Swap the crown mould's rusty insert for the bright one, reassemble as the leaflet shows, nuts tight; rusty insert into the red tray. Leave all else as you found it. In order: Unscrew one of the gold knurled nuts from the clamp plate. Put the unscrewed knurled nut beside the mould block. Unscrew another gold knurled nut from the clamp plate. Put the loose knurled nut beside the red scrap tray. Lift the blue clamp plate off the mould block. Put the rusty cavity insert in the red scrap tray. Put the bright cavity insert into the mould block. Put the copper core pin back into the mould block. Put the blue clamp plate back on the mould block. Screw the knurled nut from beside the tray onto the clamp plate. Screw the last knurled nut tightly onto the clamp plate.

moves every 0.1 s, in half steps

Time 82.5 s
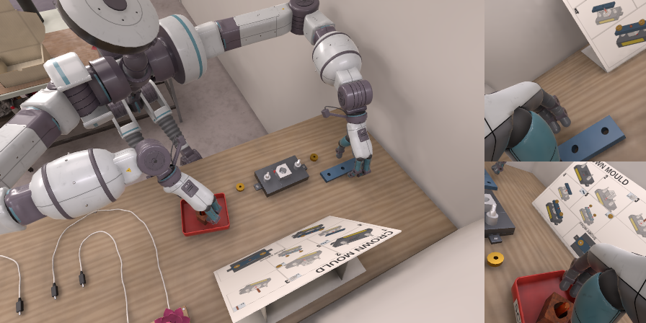C558 R472695328500600500582500443051t522522653i533593655m509593654e345634292 L599699373500600500457500590062t522483653i534401655m509401655e562640509

Rt500504500i500495500m500495500
Rt500504500i500495500m500495500
R500500500i500495500m500495500
Rt500504500i500495500m500495500
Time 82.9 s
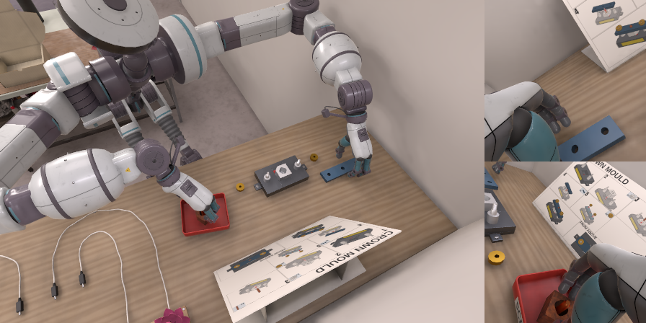C558 R471695328500600500582500443040t522526653i533587655m509587654e345634292 L599699373500600500457500590062t522483653i534401655m509401655e562640509

Rt500504500i500495500m500495500
Rt500504500i500495500m500495500
Rt500504500i500495500m500495500
Rt499504500i500495500m500495500
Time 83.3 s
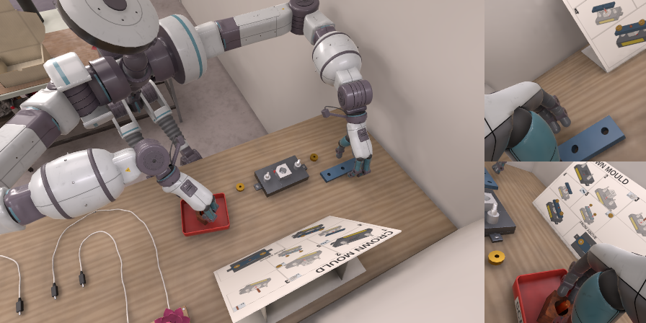C558 R471695328500600500582500443031t522530653i533582655m509581654e345634292 L599699373500600500457500590062t522483653i534401655m509401655e562640509

Rt499504500i500495500m500495500
Rt500504500i500495500m500495500
Rt500505500i500495500m500495500
Rt500505500i500494500m500495500
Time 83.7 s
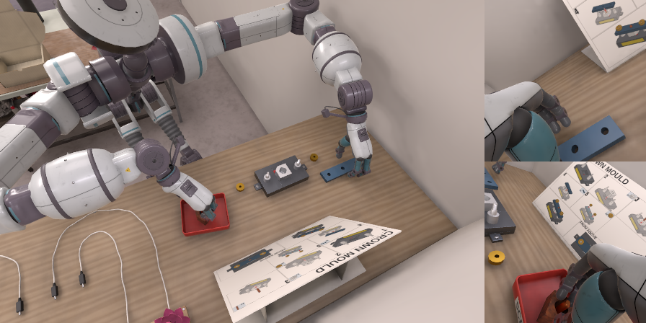C558 R471695328500600500582500443020t521535653i533575655m509575655e345634292 L599699373500600500457500590062t522483653i534401655m509401655e562640509

Rt500505500i500494500m500495500
Rt500505500i500494500m500495500
Rt500505500i500494500m500495500
Rt500505500i500494500m500495500
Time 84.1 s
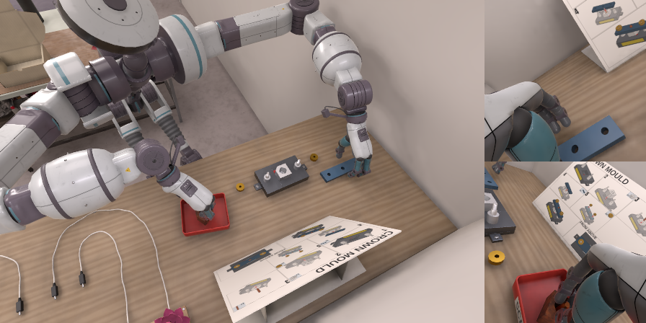C558 R471695328500600500582500443005t522542653i534567655m509568655e345634292 L599699373500600500457500590062t522483653i534401655m509401655e562640509

Rt500505500m500495500
Rt500502499i500498499m500499499
Rt500506498i499497498m499498498
Rt501510497i499495498m499496497
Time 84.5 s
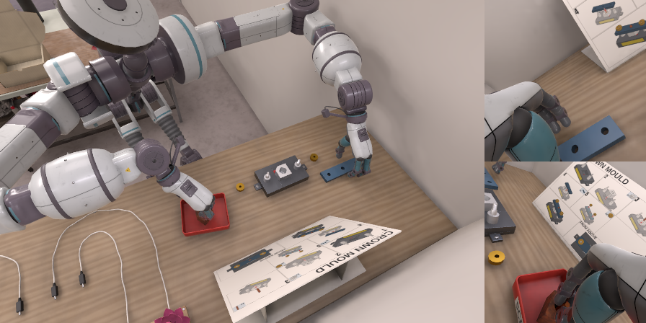C558 R471695328500600500582500443002t521544653i534565655m509567654e345634292 L599699373500600500457500590062t522483653i534401655m509401655e562640509

R500494500t501512496i499495498m499495497
R500488500i499494498m500495498
R500480500t501510497m500495498
R498474500
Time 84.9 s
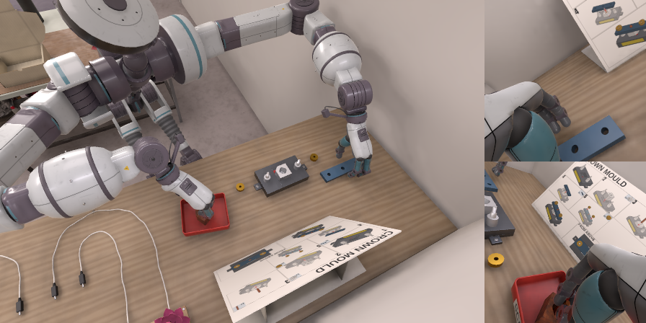C558 R471692328500600500582500443000t522547652i534564654m509566654e344633292 L599699373500600500457500590062t522483653i534401655m509401655e562640509

R500458500e497478505
R502442501e502466508
R512424507e515456509
R529418518500498500500e532454506
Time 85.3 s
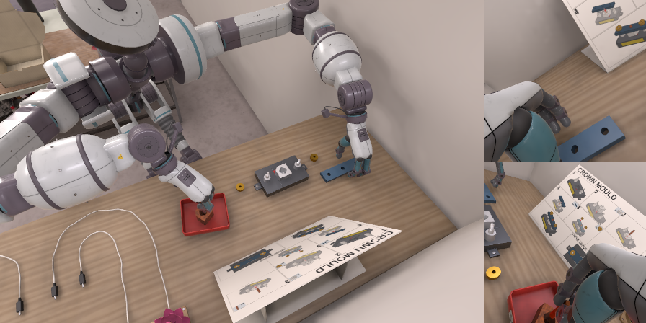C558 R472681329500600500582500443000t522547652i534564654m509566654e345627293 L599699373500600500457500590062t522483653i534401655m509401655e562640509

R565442538500496500500e579458501
R596476555500494500500e617464500
R612498563500494500500e637470506
R613500565498494500500e634476510
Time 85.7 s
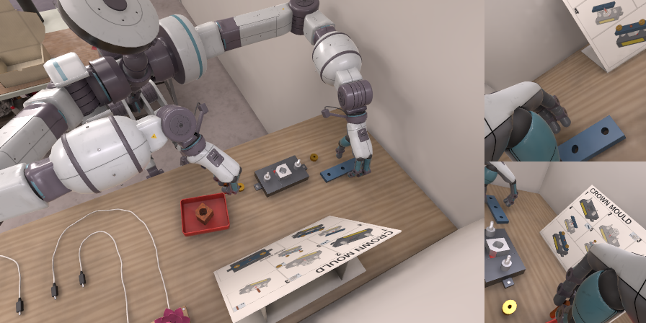C558 R490674339500600501584500446000t522547652i534564654m509566654e367618294 L599699373500600501457500590062t522483653i534401655m509401655e562640509

R608500564498492500500e632482519
R608498564500492498500e626486525 L498498500498500500500
R611498566500494498500e623490530
R611498566500494498500e620494536
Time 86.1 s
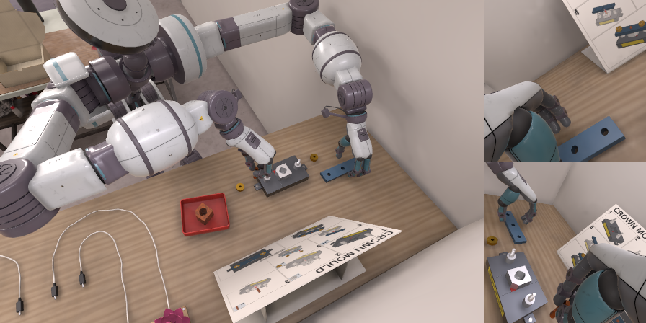C558 R513673352499600500587501450000t522547652i534564654m509566654e395615299 L599699373500600500457500590062t522483653i534401655m509401655e562640509

R610500564500494498500e616496544
R603504559500494498500e603502543
R579522546499494496500e578512532
R550540529e550518519
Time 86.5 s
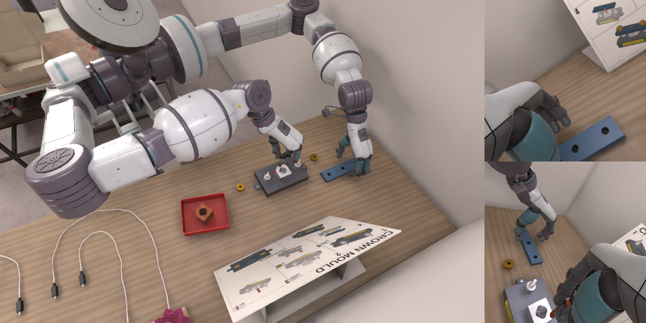C558 R535675365499600500589501454000t522547652i534564654m509566654e417615308 L599700373500600500457500590062t522483653i534401655m509401655e562640509

R524542513
R507530502
R498518499
hold
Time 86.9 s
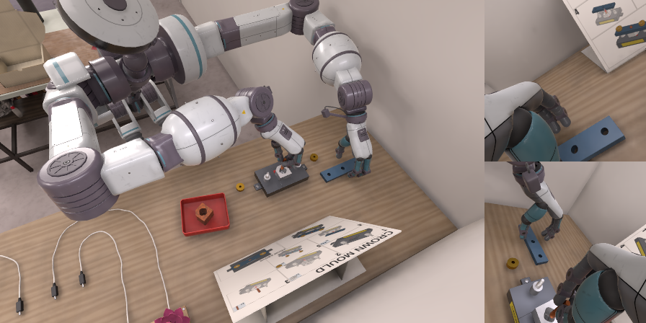C558 R538682367500600500589500455000t522547652i534564654m509566654e421618309 L599700373500600500457500590062t522483653i534401655m509401655e562640509

R500500500
hold
R500502500
R501508498502500500500
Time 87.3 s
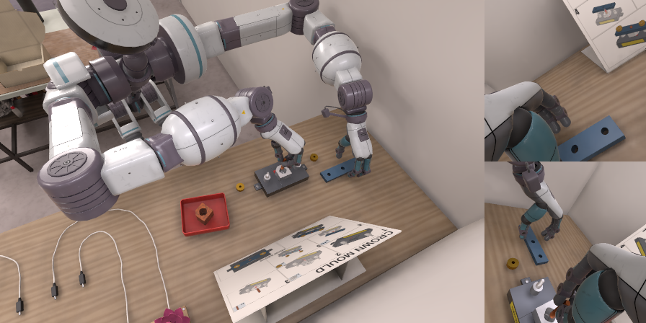C558 R538682367500600500589500455000t522547652i534564654m509566654e421619308 L599700373500600500457500590062t522483653i534401655m509401655e562640509

R503518497503500497500
R503530497
R502538500
R500538500e503516497
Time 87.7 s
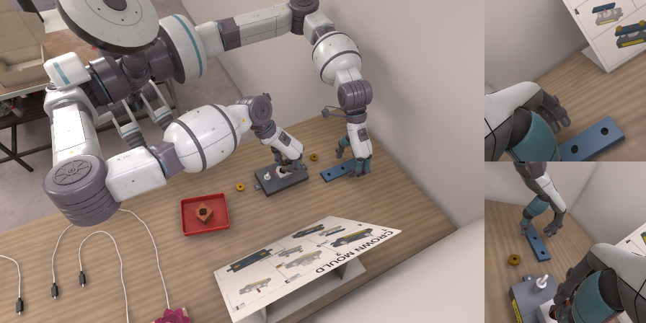C558 R538689366501600501589499455000t522547652i534564654m509566654e421623307 L599700373500600500457500590062t522483653i534401655m509401655e562640509

R500530500
R498522500
R499518502
R500512500
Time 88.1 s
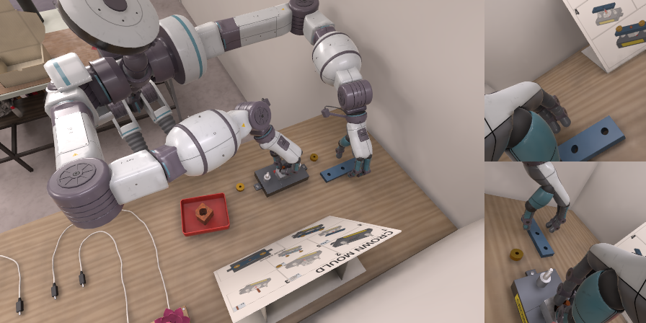C558 R538694366501600501589499455000t522547652i534564654m509566654e422625307 L599699373500600500457500590062t522483653i534401655m509401655e562640509

hold
hold
hold
R500498500t500506498i499498499m500498499 L498510499t500496500i500504500m500504500
Rt500495500i501510501m500509500 L495520497t500494500i500505500m500506500
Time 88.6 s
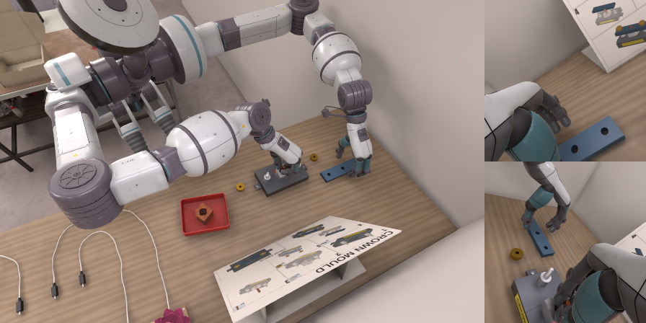C558 R538694366501600501589499455000t522547652i534564654m509566654e422626307 L599700373500600500457500590062t522483653i534401655m509401655e562640509

R500498500t500482501i501519501m500515500 L495528497i500505500
Rt499477501i501521501m500520501 L498528499t500496500i500506500m500506500
R500498500i499521499m500521501 L500520500t500496500i500506500m500506500
R500496500i499512499m500513500 L500512500i500506500m500506500
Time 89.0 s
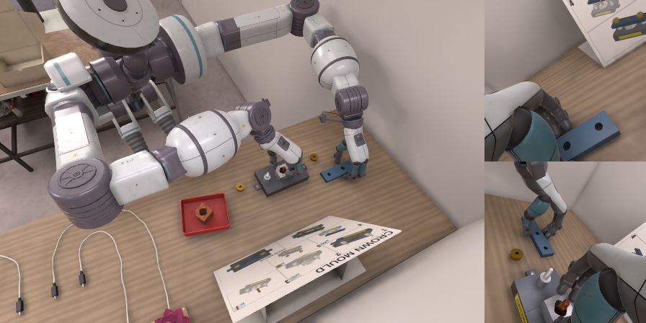C558 R538694366501600501589499455041t521526653i535587655m509587655e422626307 L598706372500600500457500590047t522477653i534409655m509410655e563641508

R500488500i499505499m500505500 Lt500496500i500506500m500506500
R498476500 Lt500496500i500506500m500506500
R493454498e491470504 Lt500496500i500506500m500501500
R480440493500504502500e480458503 Lt500495499i499503499m500503499
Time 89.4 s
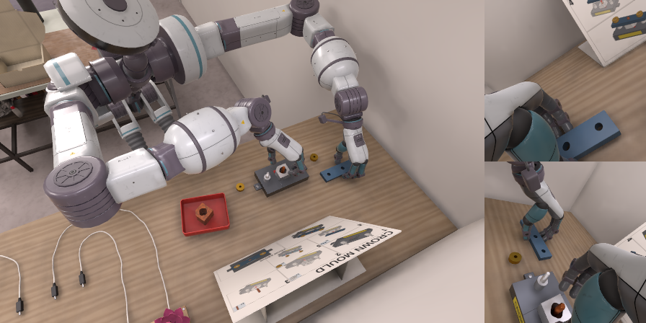C558 R538688366501600501589499455049t521523653i534592654m509592655e421623307 L598706372500600500457500591039t522474654i534415655m509414655e563641508

R441454479500514502500e452462487 Lt501484497i499507498m500507497
R402482468500524502500e430476474 Lt502475493i498512496m499512495
R383494459498530500500e416480469 Lt502472492i498514496m499513495
R383504459499530502500e417486471 Lt502472492i498515496m499514495
